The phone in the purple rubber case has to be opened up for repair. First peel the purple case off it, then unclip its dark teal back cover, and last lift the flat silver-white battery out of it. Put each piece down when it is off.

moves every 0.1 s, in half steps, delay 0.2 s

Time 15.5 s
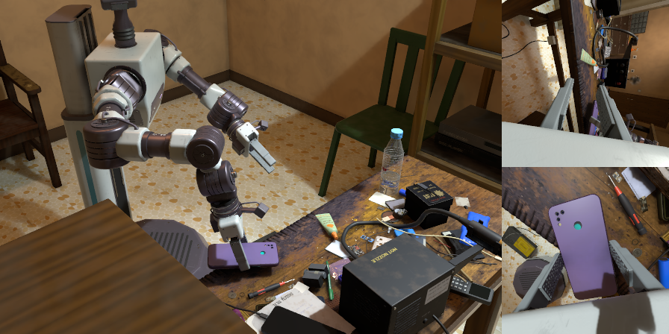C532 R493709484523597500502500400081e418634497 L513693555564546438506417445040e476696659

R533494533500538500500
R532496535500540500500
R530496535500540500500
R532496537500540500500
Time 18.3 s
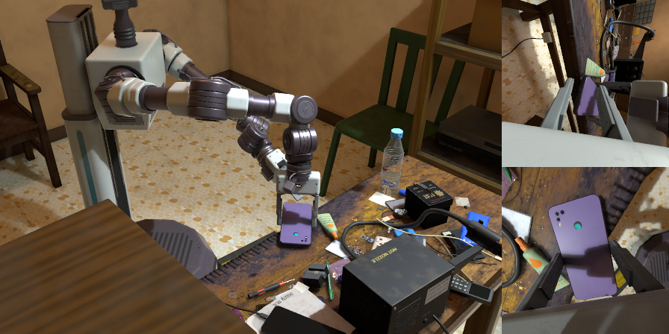C532 R526714517497597477401500511081e471627532 L533709542558546433502417445040e480687654

hold
L498498501
hold
hold
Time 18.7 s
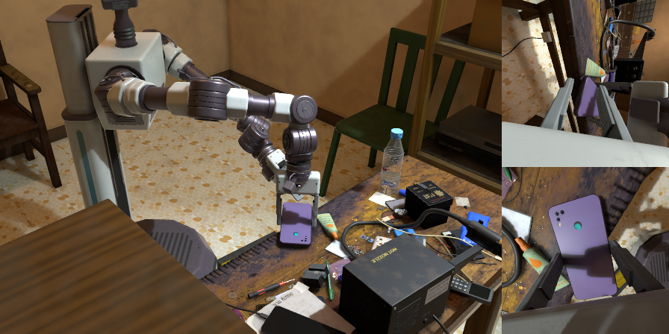C532 R526714517497597477401500511081e471627532 L533709542558546433502417445040e480687654

R498496501 L497494505
R498496499
hold
L498498501
hold
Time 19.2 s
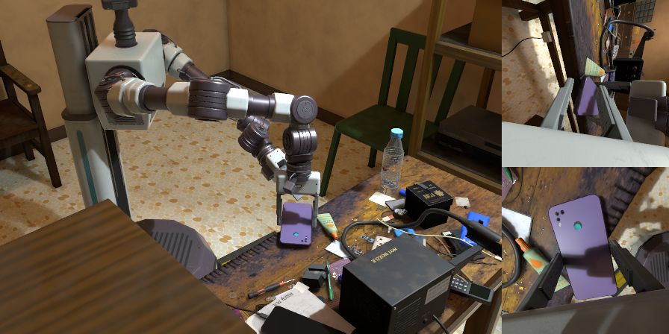C532 R526714517497597477401500511081e471627533 L533709542558546433502417445040e480687655

hold
R497498503498500499500 L497500495
R497500503496502499500 L498504485
R497502503 L497506479
R498502501496500499500 L497506481
R498502501 L496502484
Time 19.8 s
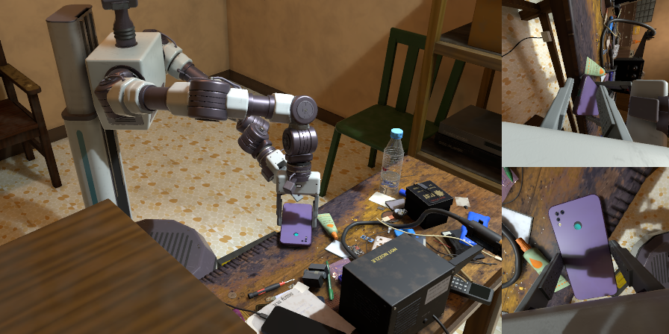C532 R526714517497597476401500512081e471627533 L533709540558546433502417445040e479687653

L497498489
R497496503 L496498491
L494498490
R500496508502500501500 L492494490498502499500
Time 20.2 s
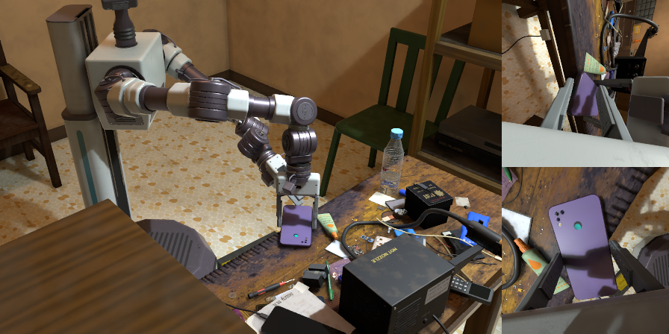C532 R526715517497597474401500512081e471627533 L533711537558546433502417445040e478686649

R502498515504500499500 L490490491
R506498524506498500500 L487488488496504501500
R507498529509498498500 L482486483494506500500
R509500535511496497500 L477482476491508502500
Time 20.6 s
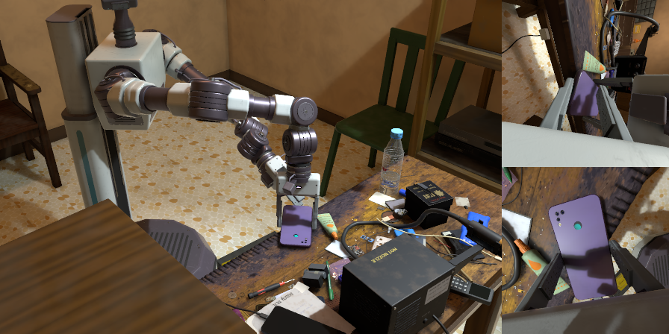C532 R526715517497597474401500512081e472627533 L532711535558546433502417444041e478685648

R512500540 L473480470489510501500
R513498538511498497500 L473480468
hold
hold
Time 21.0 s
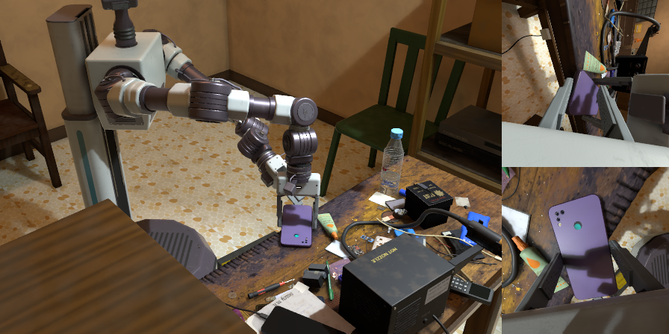C532 R526716518497597475401500510081e472628533 L532711536557547433502417444043e478685649

hold
R508498531509500496500 L477486469
R506496526507502496500 L480492472489506501500
R505496520505502497500 L485496478491504502500
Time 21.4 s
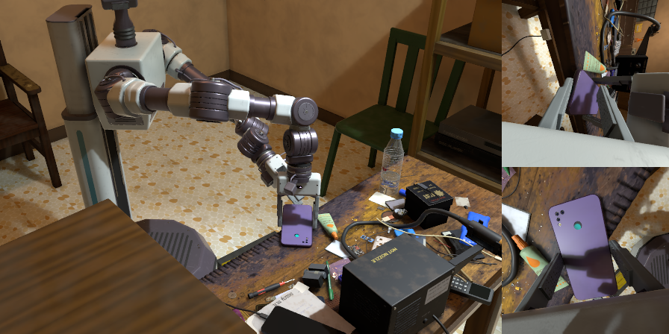C532 R527715518497597476400499510081e472628533 L532710536558547433501418443043e478685649

R502494515505502497500 L490500483492502500500
R501492511502502499500 L492502490494502500500
R497492505501502498500 L495500495496502501500
R497494503500502500500 L498500501
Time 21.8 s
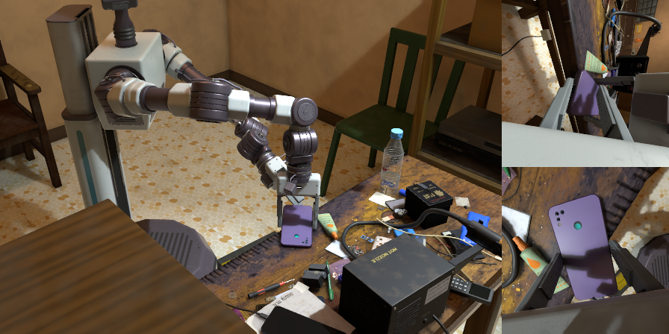C532 R527715517497597475401500511081e472628533 L532712536558546433501417444041e478685648

R496496501500502500500 L499500510498500501500
L501498519
L503496528
L502490532498500499500
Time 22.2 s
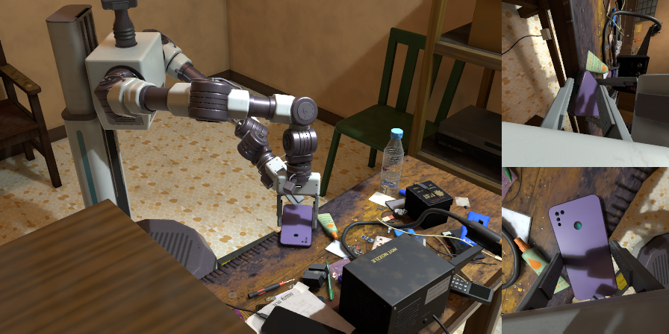C532 R526715517497597474401500512081e472628533 L532712536558547433502417444040e478686649

R498496501 L501484535
R498486501 L493472535
R496472501 L485464535
R498458501e501474513 L480462530
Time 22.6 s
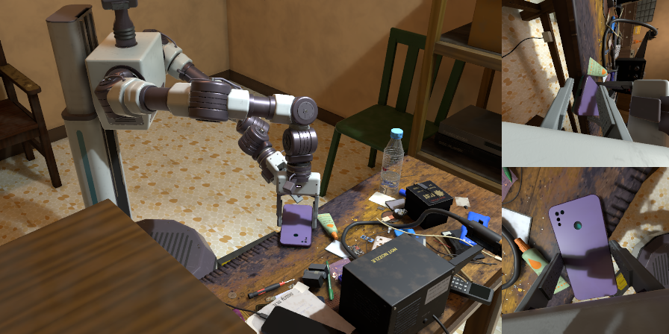C532 R526715517497597474401500512081e472628533 L533710542558546433502417444040e479688654

R498456501e502468517 L484470523
R497468503e504476516 L490482514
hold
hold
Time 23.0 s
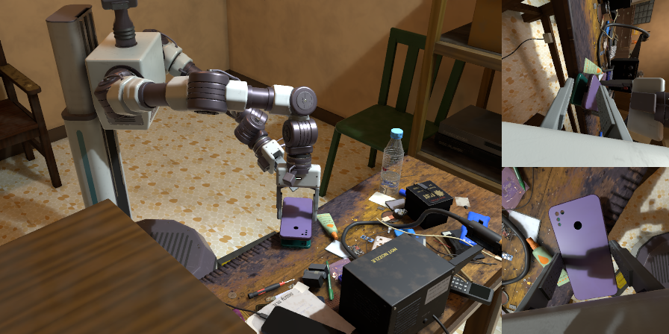C532 R526707517497597474401500512081e471623534 L530704548558546433502417445040e481689660

hold
hold
R504490507500486500500 L487494511502506492500
R512484511500470500500 L476492521506514485500
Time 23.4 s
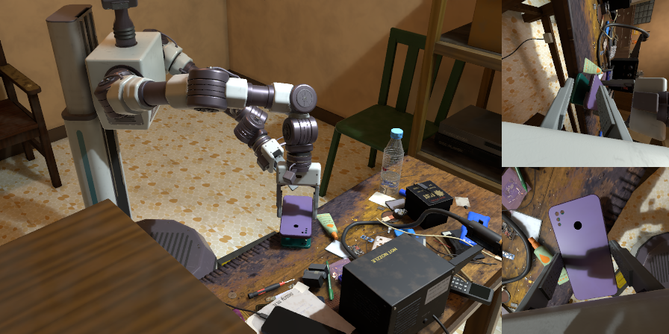C532 R526707517497597474401500512081e471621534 L530704548558546433502417444040e481689660

R522482520500462500500 L476494521508520477500
R532484529500462500500 L482498512508524475500
R542488536500462500500 L486502507509526471500
R549492542501462498500 L486502507511526472500
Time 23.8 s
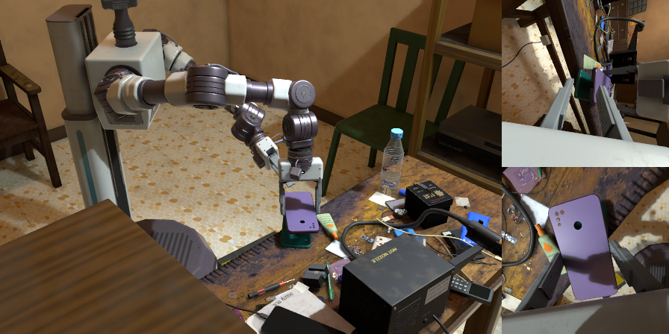C532 R529705520502597474400500493081e470619535 L526703550556543429487420442040e483689665

R554494547499462498500 L484502506512526470500
R557496550499462498500 L484504504509526471500
R559498550500462500500 L484506504509528471500
R561502553500460500500 L486506507509528471540
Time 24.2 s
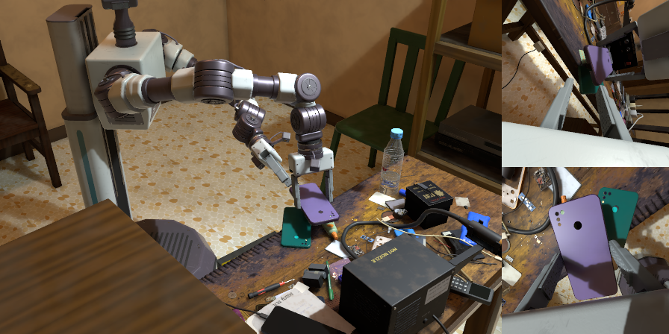C532 R540703528509597475405500467081e474619541 L523704551551538423462430440040e486686671

R561504551501460498500 L484506506512526470540
R555508549501462498500 L484508504511526472540
R551508544501462498500e531542556 L481508501509526471540
R543512540498462499500e528546553 L484508504509526471537
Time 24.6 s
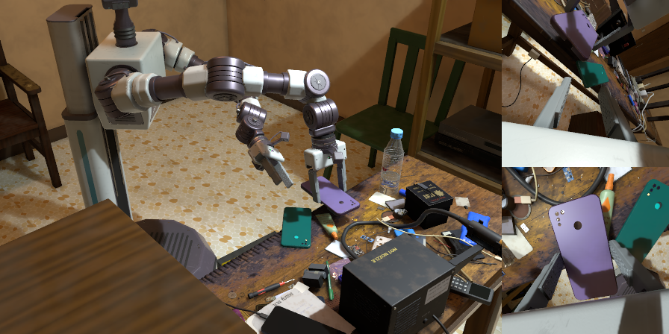C532 R552704537515597479418500443081e481622552 L521706552544534417439444445053e488683676

R535520534498468499500e523546545 L484508504510526470500
R524524527501476498500e517540537 L484508504512528470500
R511528515e512542524 L484508504512528470500
R503528505501496498500 L486508505511526472500
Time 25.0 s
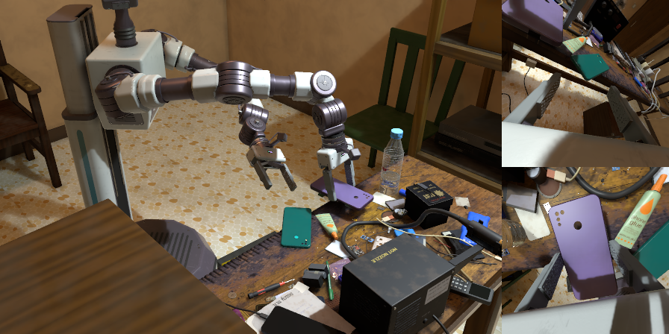C532 R561708545519597482433499426081e485628561 L518708552535533412420462454088e490680679

R496526501 L487508503509526471500
R493522502 L489508503509526471500
R493516502 L489508503511526472500
R495512503 L489506503511526472500
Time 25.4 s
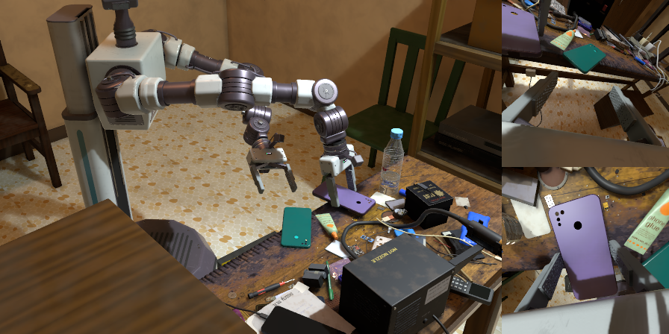C532 R562714545520597483436500423081e487634563 L516710552525533409407482468094e492676680

L489504503511526472500
L489504503510528470500
L491504502512528470500
R493498502500500500510 L493504502511524474500
